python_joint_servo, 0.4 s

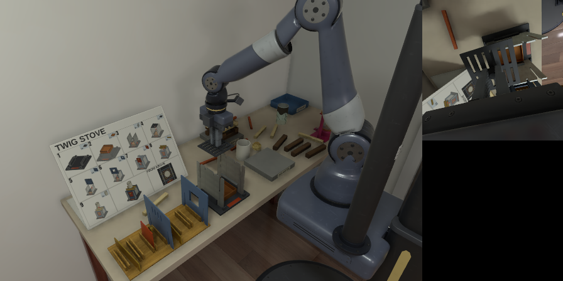R joints -24 28 97 0 55 -68, 431 165 190, 1 0 -100, -100 -4 -1, 12. Torso joints 540. Base. Camera -210 749 748, 63 -56 -54, -66 -75 -1
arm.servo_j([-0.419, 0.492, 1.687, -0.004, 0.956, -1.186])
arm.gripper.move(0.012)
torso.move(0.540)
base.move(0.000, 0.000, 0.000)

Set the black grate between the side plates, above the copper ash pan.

arm.servo_j([-0.531, 0.449, 1.810, 0.004, 0.883, -1.060])
arm.gripper.move(0.000)
